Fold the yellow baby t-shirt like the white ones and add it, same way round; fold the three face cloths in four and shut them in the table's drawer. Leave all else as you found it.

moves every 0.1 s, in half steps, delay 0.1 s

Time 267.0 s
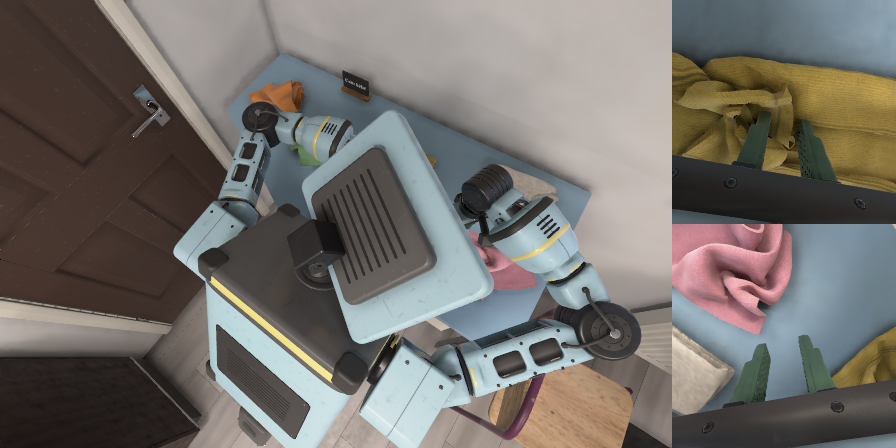C567 R561700327500600500405500468031e600661262 L506730368500600500559500580028e435670398

L498500496500500500496
hold
L500500498500500500496
L500500500
L500500500500500500496
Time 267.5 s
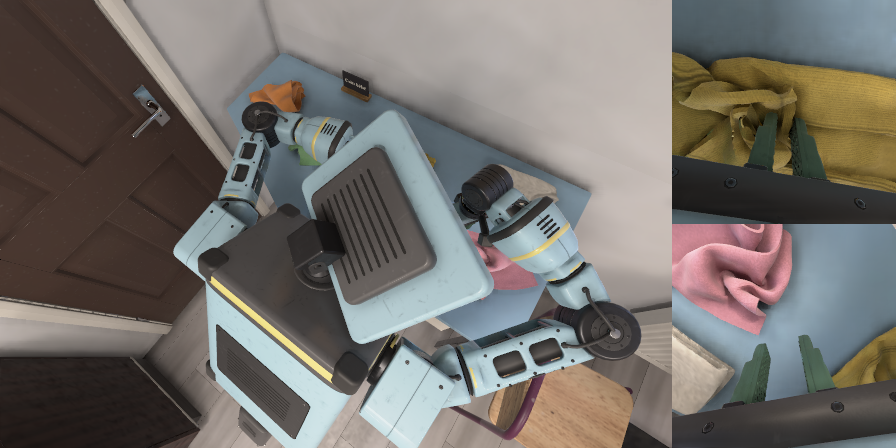C567 R561700327500600500405500468031e600661262 L505730368500600500559500580016e435670398

L498500500
L498500498500500500497
hold
L500500500500500500497
hold
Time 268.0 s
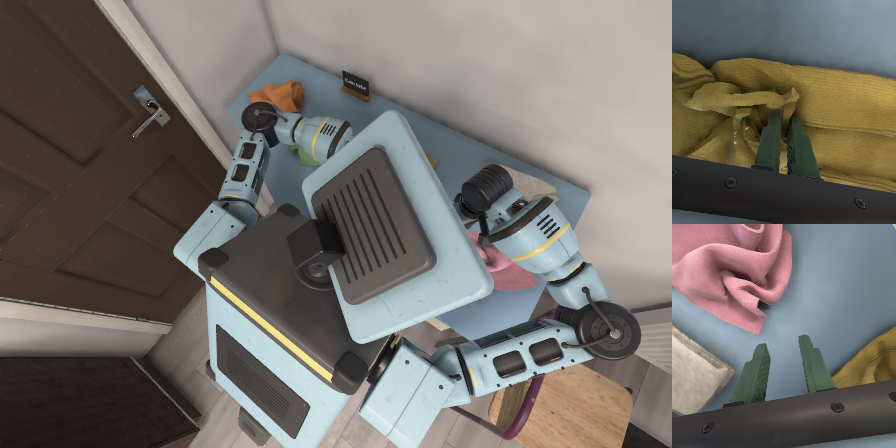C567 R561700327500600500405500468031e600661262 L505730367500600500560500580008e435670398

hold
hold
L500500500500500500497
hold
hold
L500500500500500500506
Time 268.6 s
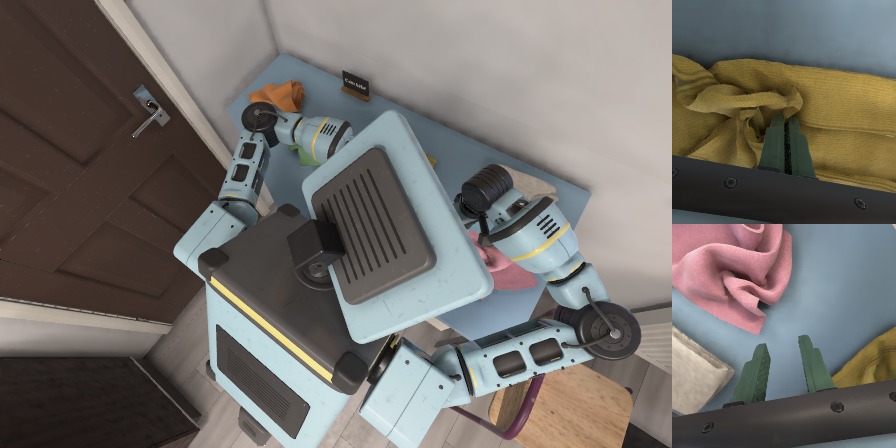C567 R561700327500600500405500468031e600661262 L505730367500600500560500580002e435670398

hold
hold
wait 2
L498484500500504500500
L496468502500506500500
L496464502500508500500
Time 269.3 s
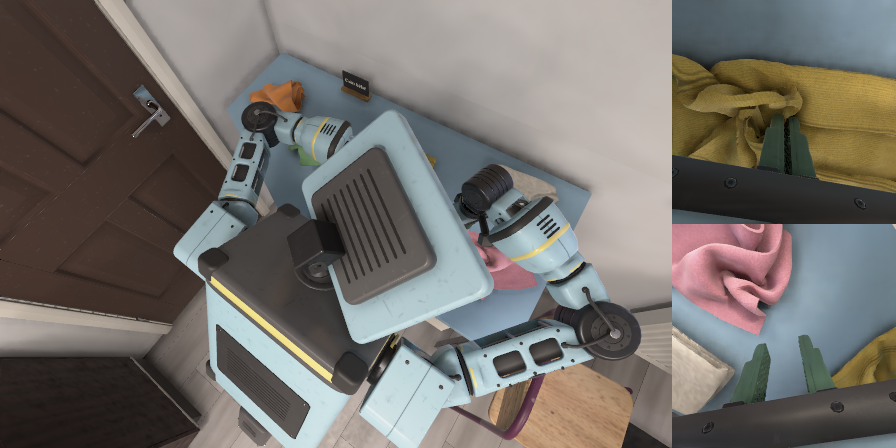C567 R561700327500600500405500468031e600661262 L505729367500600500560501580003e434670398

L498468500500508500500
L500476500500508500500
L500482500500508500500
L500490496500516500500
L501494492500522500500
